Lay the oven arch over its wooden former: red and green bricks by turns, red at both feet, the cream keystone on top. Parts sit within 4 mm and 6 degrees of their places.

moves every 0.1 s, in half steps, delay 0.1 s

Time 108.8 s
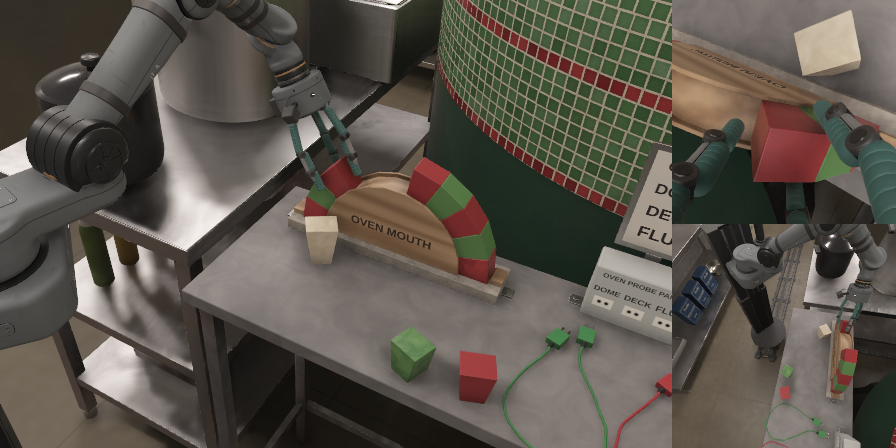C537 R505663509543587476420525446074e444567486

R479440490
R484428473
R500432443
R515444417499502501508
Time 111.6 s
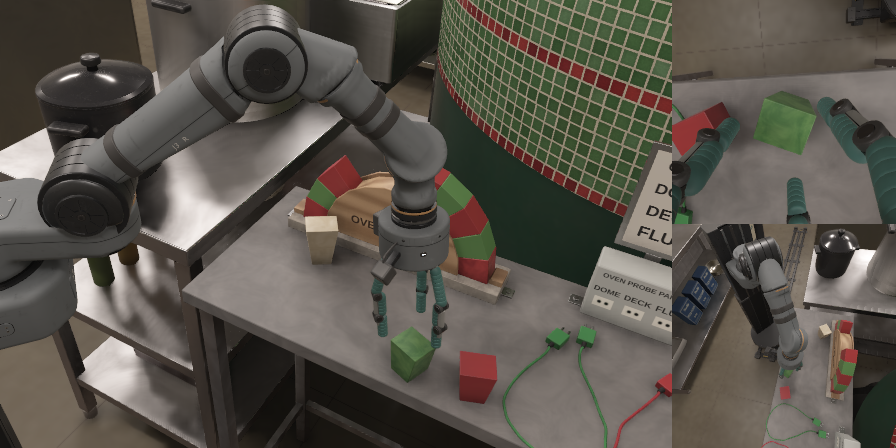C537 R533676418509599489401507484082e480566421

R507570493500500500487
R507560493
R504542496500500497466
R501520499
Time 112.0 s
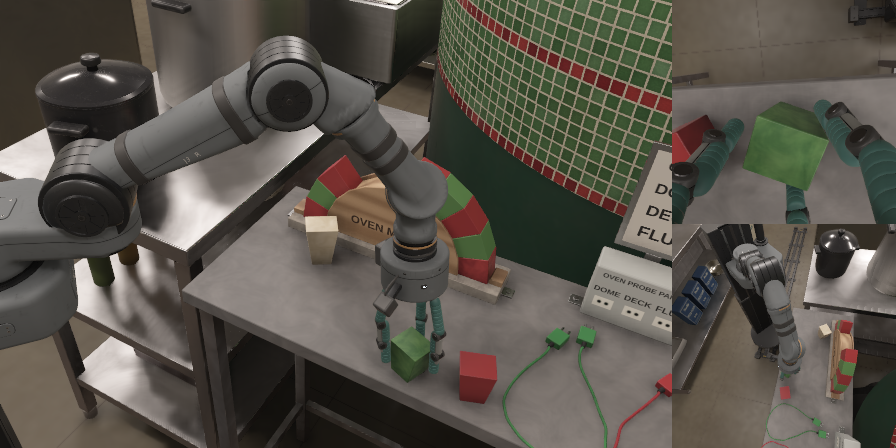C537 R535690416508599489401506484070e486575421

R500504500500500500500
hold
R500496500
R500488500
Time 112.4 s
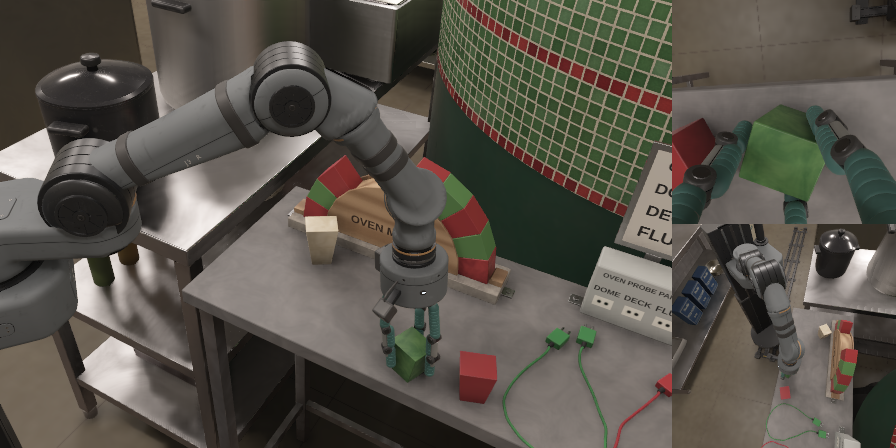C537 R535692416509599489401507484057e487577421

R500480500
R499474501
R499470501
R500478500
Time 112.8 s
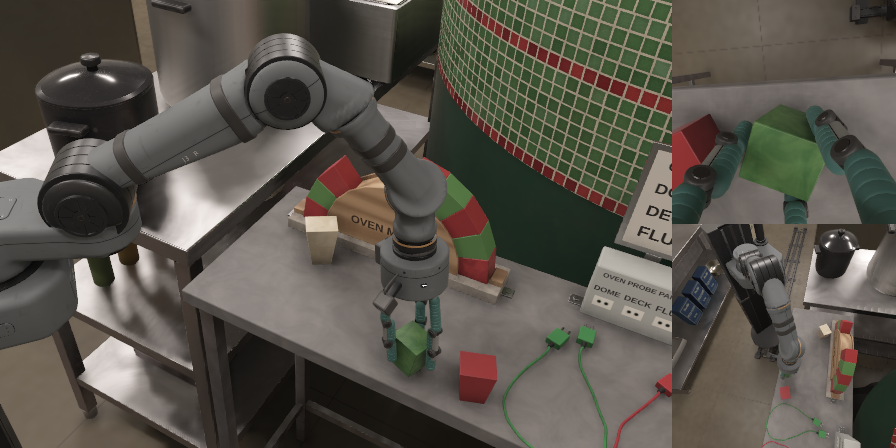C537 R535687416509599489401507484057e485574421

hold
hold
hold
R494480514
R490460533
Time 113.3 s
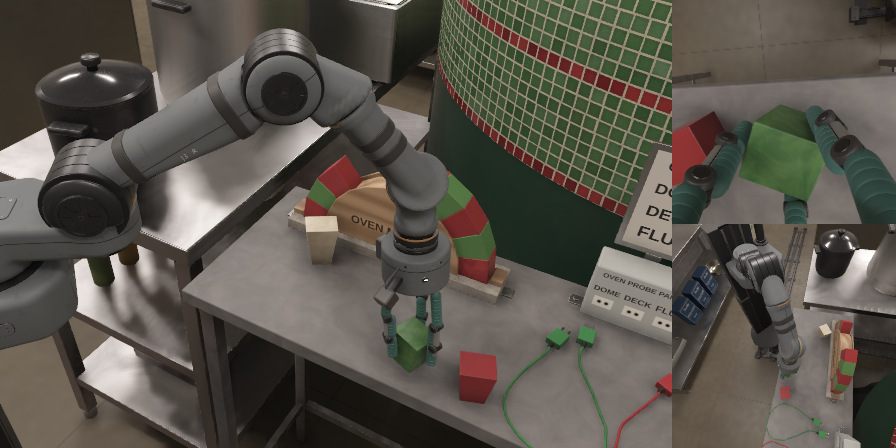C537 R535686416509599489401507484057e484573421

R483448557
R478444574
R473440586
R472440591499498496500
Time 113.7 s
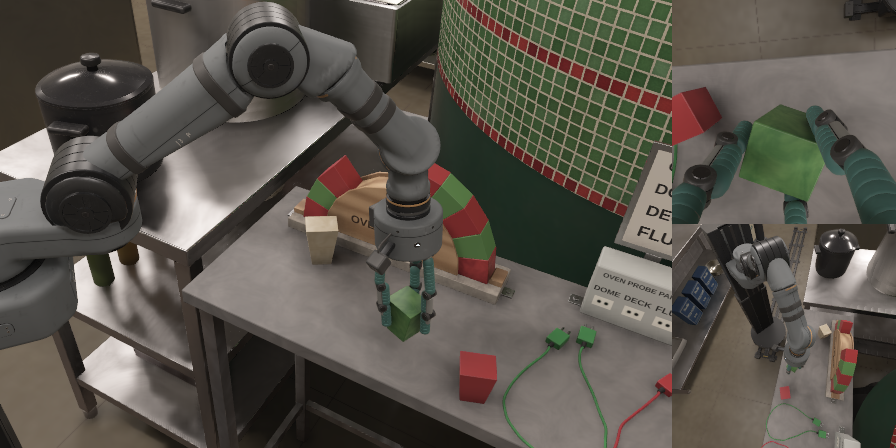C537 R532675427509599489402507484057e479566428

R475442591494488480500
R476442589487478465500
R473442592483474460500
R472444596477474463500
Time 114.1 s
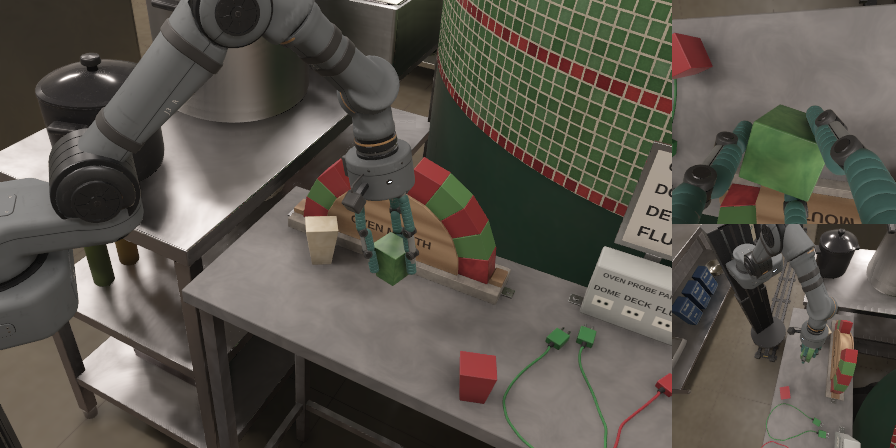C537 R527663447525596486405521475057e465555440

R472448596474476469500
R472452596470478473500
R471456595469480480500
R469462599469484486500
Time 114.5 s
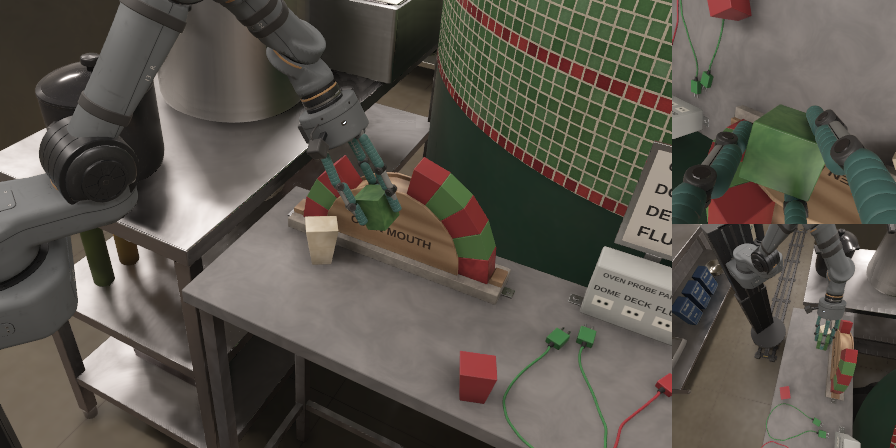C537 R520651468550583476419535453057e448550458

R471476603480492492500
R475492608493496496500
R483510596
R492524579
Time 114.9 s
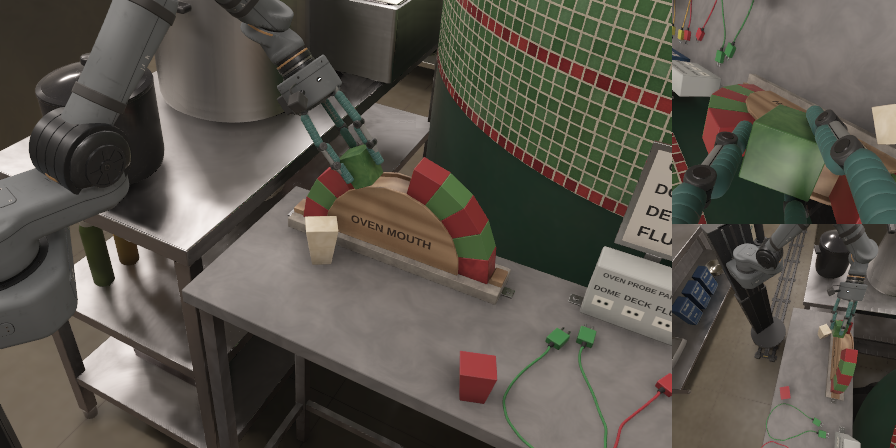C537 R514645491558575468425532442057e441556476

R499532552
R500532528
R501520510
hold
